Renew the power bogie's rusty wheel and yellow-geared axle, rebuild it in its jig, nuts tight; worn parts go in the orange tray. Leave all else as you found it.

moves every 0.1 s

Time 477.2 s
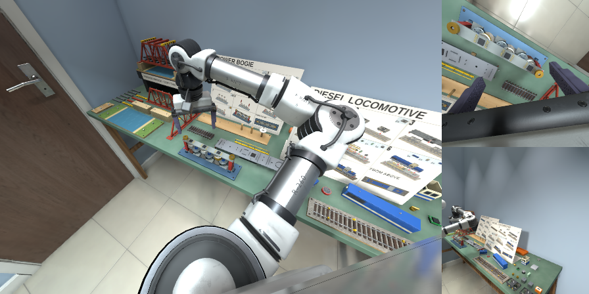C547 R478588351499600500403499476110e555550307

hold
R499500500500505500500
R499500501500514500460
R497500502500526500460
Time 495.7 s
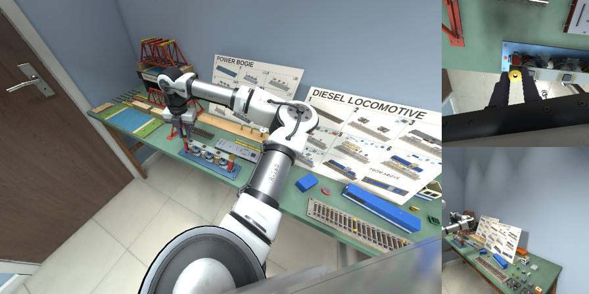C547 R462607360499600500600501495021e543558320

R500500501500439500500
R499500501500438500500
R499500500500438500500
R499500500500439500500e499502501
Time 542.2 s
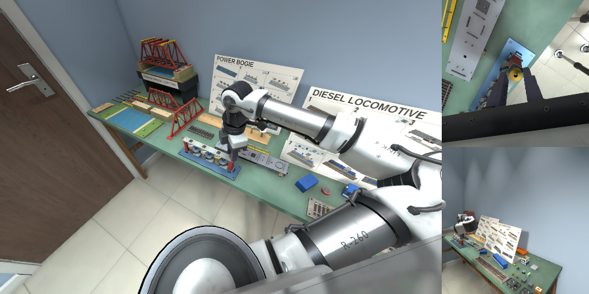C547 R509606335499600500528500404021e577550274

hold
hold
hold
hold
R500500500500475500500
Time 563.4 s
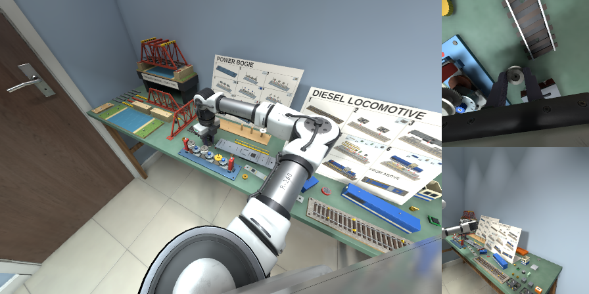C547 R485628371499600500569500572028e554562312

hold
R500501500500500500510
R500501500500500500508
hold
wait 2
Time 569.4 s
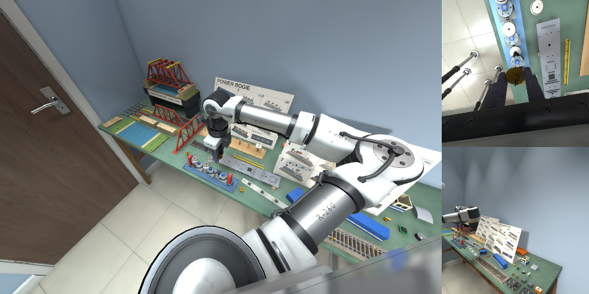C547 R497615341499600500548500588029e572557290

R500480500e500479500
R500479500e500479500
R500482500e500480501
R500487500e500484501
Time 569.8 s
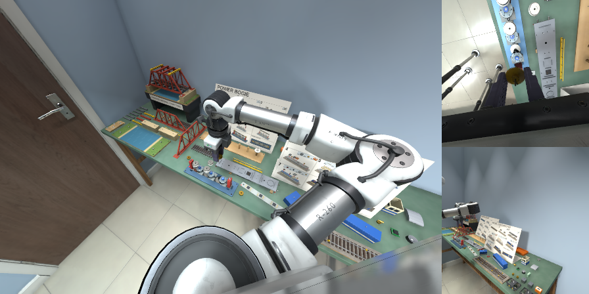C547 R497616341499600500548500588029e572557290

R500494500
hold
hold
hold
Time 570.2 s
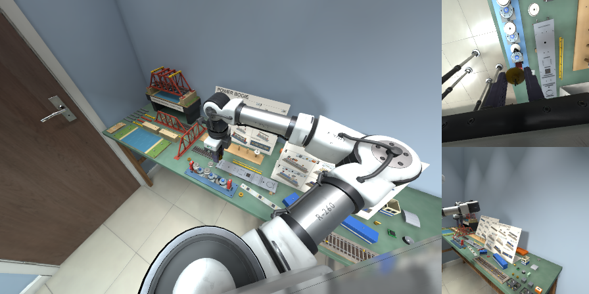C547 R497617341499600500548500588029e572558290

hold
R500493500
R500487500
R500484500
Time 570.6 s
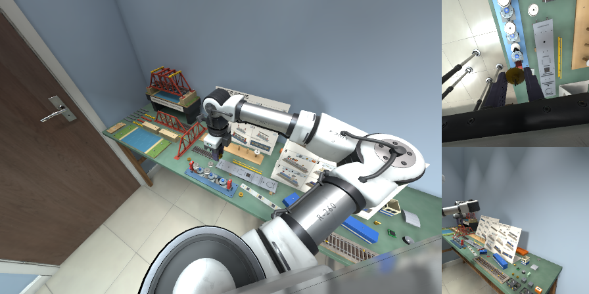C547 R497614341499600500548500588029e572556290

R500484500
R500484500
R500482500
R500476500
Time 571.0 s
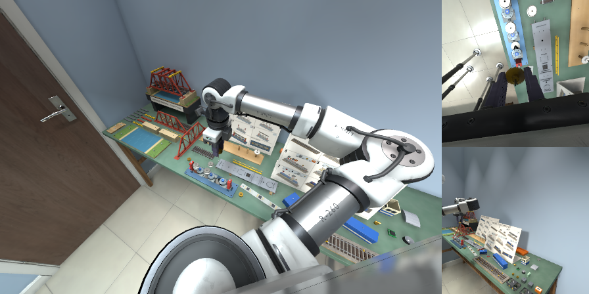C547 R497606341499600500548500588029e571553289

R499468501
R494459503
R486455505
R473460511499498500500
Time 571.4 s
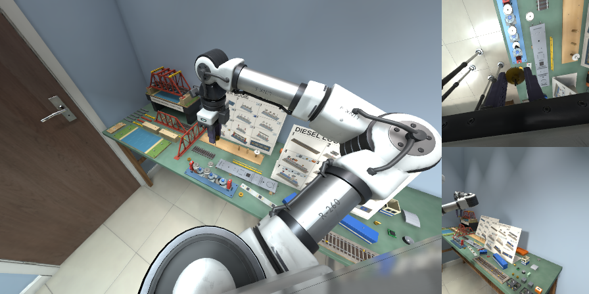C547 R493589343499600500547500588029e567546290

R461469516500497500500
R454481519500497499500
R451490521500497500500
R449496522501496500500
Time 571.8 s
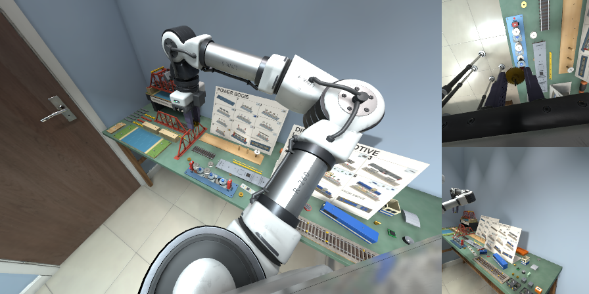C547 R473582351500600499543501590029e552539304

R448498522501496500500e458509540
R447500522501497500500e455513539
R447501523500497501500
R449501522501497500500
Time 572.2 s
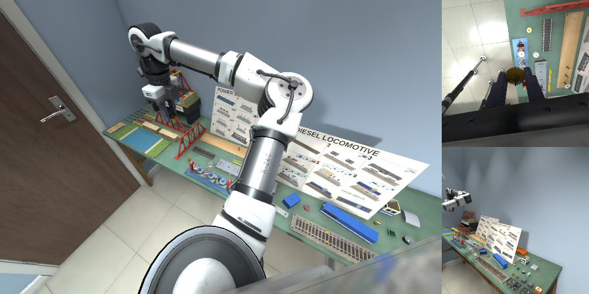C547 R451582360500600499539501592029e533541319

R453500519501497500500
R465500515501497500500
R478500510
R490500505
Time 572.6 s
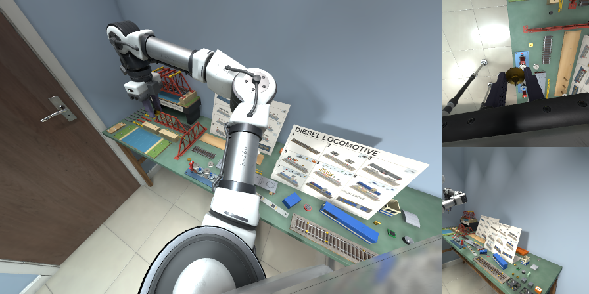C547 R438582366500600499536500593029e517542325

R497500502
hold
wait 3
B500497494
B500491484
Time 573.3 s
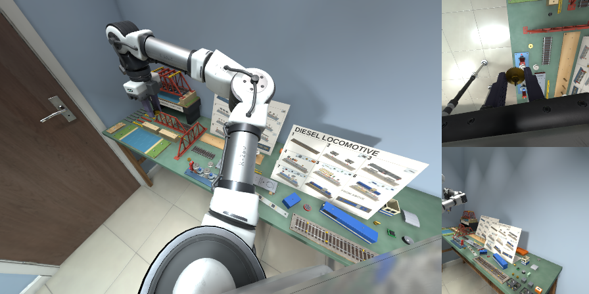C547 R437582366500600500536500593029e517542326

B500484472
B500477461
B499471451
B498467443
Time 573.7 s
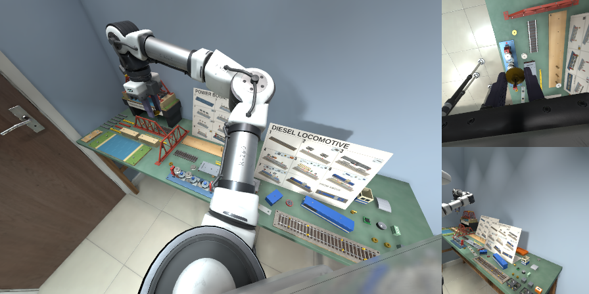C547 R437582366501600500536500593029e517542325

B498463436
B498460431
B498459428
B498458427
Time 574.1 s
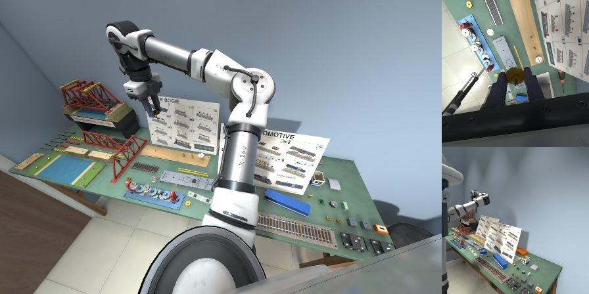C547 R437582366500600500536500593029e516542325

B498459427
B498460430
B498463435
B498467442
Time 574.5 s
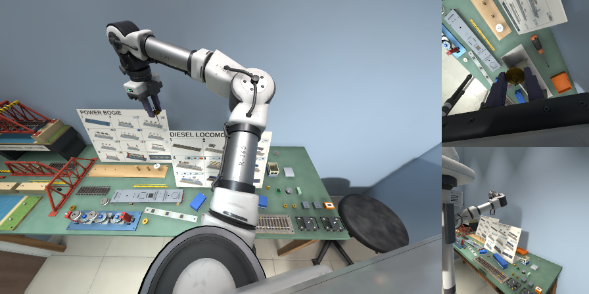C547 R437582366500600500536500593029e516542325

B499472450
B500477459
B500483470
B500489482
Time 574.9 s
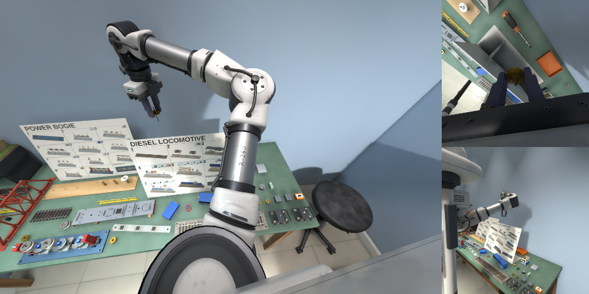C547 R437582366500600500536500593029e518542325

B500496493
hold
hold
hold
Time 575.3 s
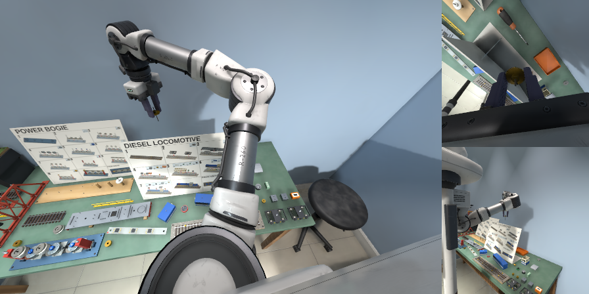C547 R437582366500600500536500593029e517542325

hold
R505500502500499502500
R510500504500497505500
R518500507500495509500
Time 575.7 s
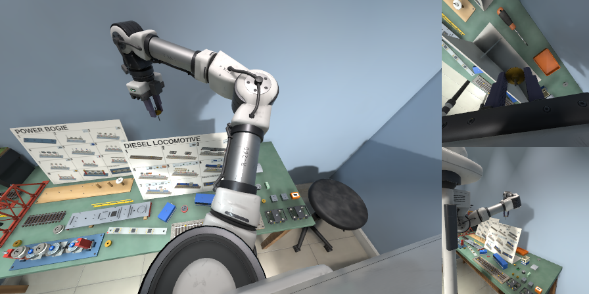C547 R439582367497600500534501594029e519543325

R524499510500493512500
R528500512500492513500
R529500512500492514500
R530499512501492515500
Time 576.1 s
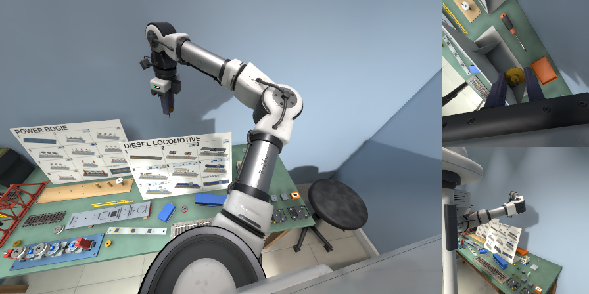C547 R450582371479598499523506597029e534550322

R531499513502492515500
R530499513502492514500
R530499513502492514500
R530499512503492514500
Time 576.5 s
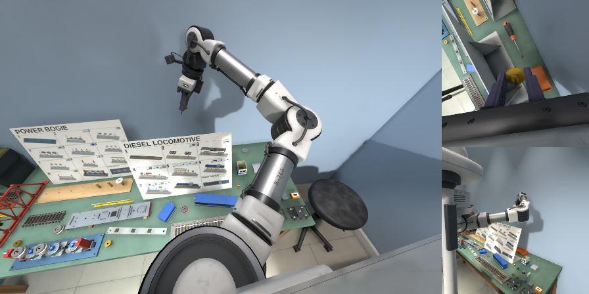C547 R463581377459591498510507599029e547561318

R531500512503493514500
R529506512503494514500
R526516511503494513500
R520528509503495510500
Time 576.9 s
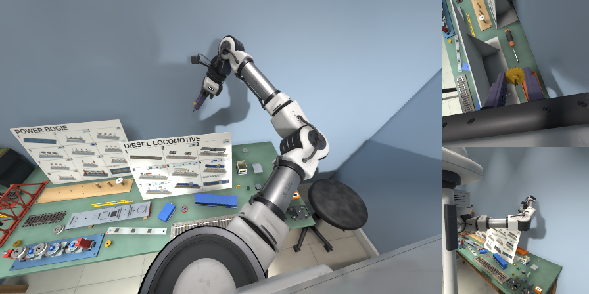C547 R475584382441581497499503600029e555573314

R514538506502497507500
R508544504501498504500
R505545502501499502500
R502545501
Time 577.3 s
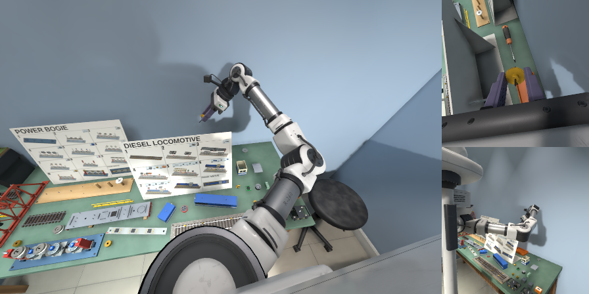C547 R480601384436577497495500600029e558587311

R501544500
R500544500
R500544500
R500545500
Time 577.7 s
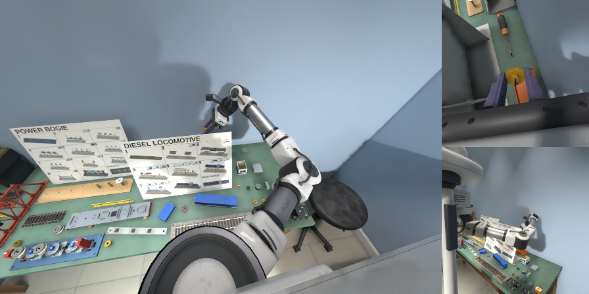C547 R480618384436577497495500600029e559598308

R501545500
R500544501
R500544501
R500544500
